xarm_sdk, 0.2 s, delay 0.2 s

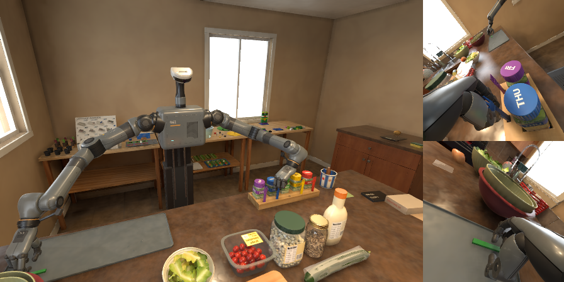R 533 -686 31, 1 1 -100, 95 -30 1, 12, tips 18 27 107, 26 66 109, 6 44 75, -13 40 66. L 522 417 105, -4 -2 -100, -29 96 -1, 0, tips 16 -35 123, 24 -56 125, 6 -44 63, -14 -43 56. Base. Camera 1289 -293 701, -88 35 -32, 37 93 1
right.set_servo_cartesian([533.3, -686.2, 31.4, 179.6, -0.6, 72.4])
right.set_gripper_position(103)
right.move_thumb(17.7, 26.9, 107.4)
right.move_index(25.7, 66.2, 109.4)
right.move_middle(5.6, 43.8, 74.6)
right.move_ring(-13.1, 39.9, 66.5)
left.set_servo_cartesian([521.7, 417.2, 104.7, -179.6, -2.7, -163.1])
left.set_gripper_position(0)
left.move_thumb(16.1, -35.2, 123.2)
left.move_index(24.3, -56.3, 125.0)
left.move_middle(5.6, -44.5, 63.2)
left.move_ring(-13.6, -43.1, 56.0)
base.move(0.0, 0.0, 0.0)

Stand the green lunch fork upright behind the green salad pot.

right.set_servo_cartesian([543.2, -671.2, 35.3, 179.7, -0.6, 73.3])
right.set_gripper_position(105)
right.move_thumb(17.8, 26.9, 107.4)
right.move_index(25.7, 66.2, 109.1)
right.move_middle(5.6, 43.9, 74.5)
right.move_ring(-13.3, 40.1, 66.2)
left.set_servo_cartesian([521.9, 417.3, 104.5, -179.6, -2.8, -163.1])
left.move_thumb(21.0, -50.5, 118.0)
left.move_index(23.4, -41.0, 118.8)
left.move_middle(5.6, -44.5, 63.1)
left.move_ring(-13.5, -43.2, 55.9)
